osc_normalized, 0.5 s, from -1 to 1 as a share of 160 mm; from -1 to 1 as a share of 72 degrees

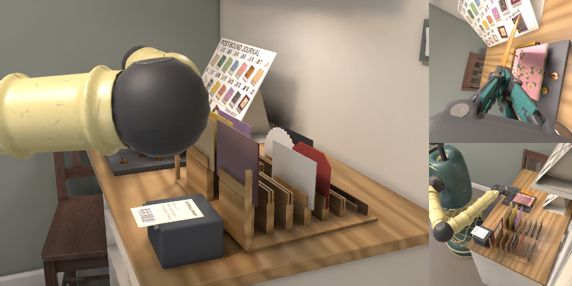R 586 240 178, 20 85 -50, 0 -51 -86, 1. Base. Camera 505 -993 463, 17 93 -31, 98 -18 0

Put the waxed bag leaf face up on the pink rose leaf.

[-0.043, 0.072, -0.179, 0.034, -0.030, 0.024, 1.00, 0.000, 0.000, 0.000]
